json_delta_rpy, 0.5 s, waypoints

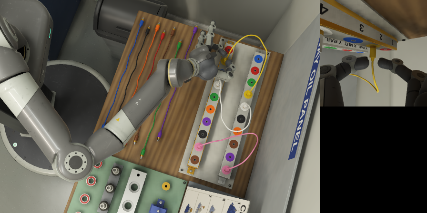R 730 147 58, 69 46 -56, -55 83 0, 16, tips 0 -21 158, 30 125 157, 0 18 160, -30 125 157. Base. Camera 543 -364 1408, -2 23 -97, 99 10 0

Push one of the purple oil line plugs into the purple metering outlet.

{"arm": {"position": {"x": -18.6, "y": -82.0, "z": 130.8}, "rotation": {"roll": -29.6, "pitch": 5.1, "yaw": -1.4}, "grip": 0.10, "thumb": {"thumb_x": 0.0, "thumb_y": 0.6, "thumb_z": -0.1}, "index": {"index_x": 0.0, "index_y": -0.6, "index_z": 0.6}, "middle": {"middle_x": 0.0, "middle_y": 0.0, "middle_z": 0.2}, "ring": {"ring_x": 0.0, "ring_y": -0.7, "ring_z": 0.2}}, "base": {"forward": 0.1, "left": 0.0, "turn_left": 0.0}}
